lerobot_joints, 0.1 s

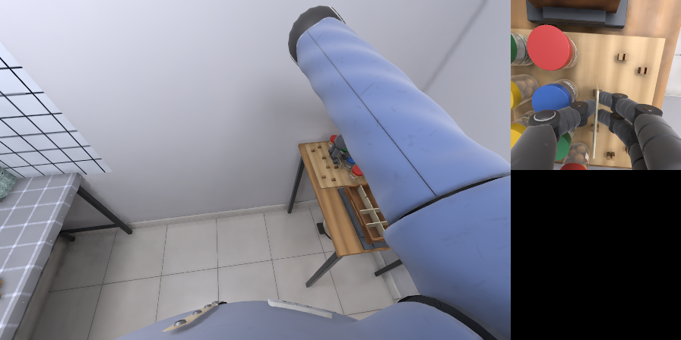R joints 94 -12 131 82 49 9 101, 824 -438 68, 0 -2 -100, -12 99 -2, 0, tips 0 -9 175, 15 10 178, -15 11 178. Torso joints 873. Base. Camera 135 -7 882, 61 -1 -79, -2 -100 0
{"j1.pos": 94.0, "j2.pos": -12.1, "j3.pos": 131.0, "j4.pos": 82.2, "j5.pos": 48.8, "j6.pos": 9.1, "j7.pos": 101.2, "grip.pos": 0, "thumb_x.pos": 0.0, "thumb_y.pos": -9.0, "thumb_z.pos": 175.3, "index_x.pos": 15.2, "index_y.pos": 10.3, "index_z.pos": 177.7, "middle_x.pos": -15.2, "middle_y.pos": 10.5, "middle_z.pos": 177.8, "t1.pos": 873.3, "forward.pos": 0.0, "left.pos": 0.0, "turn_left.pos": 0.0}

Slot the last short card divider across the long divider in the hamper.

{"j1.pos": 95.9, "j2.pos": -12.1, "j3.pos": 130.0, "j4.pos": 84.5, "j5.pos": 51.6, "j6.pos": 8.9, "j7.pos": 97.8, "grip.pos": 0, "thumb_x.pos": 0.0, "thumb_y.pos": 10.1, "thumb_z.pos": 165.7, "index_x.pos": 15.2, "index_y.pos": -7.2, "index_z.pos": 169.8, "middle_x.pos": -15.2, "middle_y.pos": -5.8, "middle_z.pos": 170.3, "t1.pos": 873.3, "forward.pos": 0.1, "left.pos": 0.0, "turn_left.pos": 0.0}
